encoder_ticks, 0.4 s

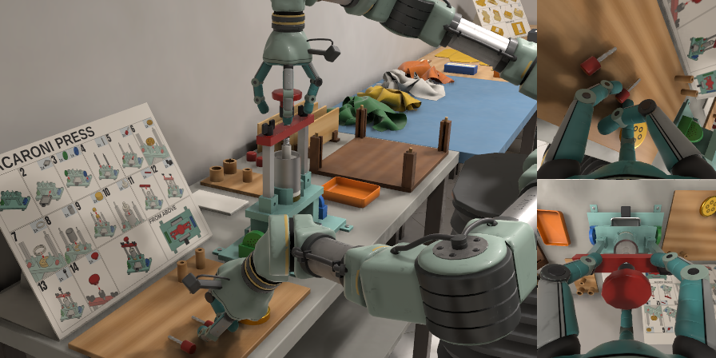R joints 113 -2 -90 54 -116 127 140, 547 44 275, 1 1 -100, 60 80 1, 78, tips 0 -47 147, 40 23 146, -41 24 146. L joints 74 78 -88 112 75 -48 -138, 533 398 29, 62 -17 -77, 74 -21 64, 28, tips 0 -29 102, 17 -6 148, -18 -7 148. Torso joints 276. Base. Camera 102 1189 620, 36 -86 -37, -92 -39 0
3333,2027,1026,2667,726,3498,3639,78,0,-47,147,40,23,146,-41,24,146,2885,2933,1049,3322,2898,1497,483,28,0,-29,102,17,-6,148,-18,-7,148,276,0,0,2048

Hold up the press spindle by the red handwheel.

3333,2026,1026,2665,726,3498,3638,78,0,-47,147,41,23,146,-41,24,146,2884,2933,1048,3321,2900,1497,481,40,0,-29,102,25,-14,152,-24,-13,151,276,0,0,2048
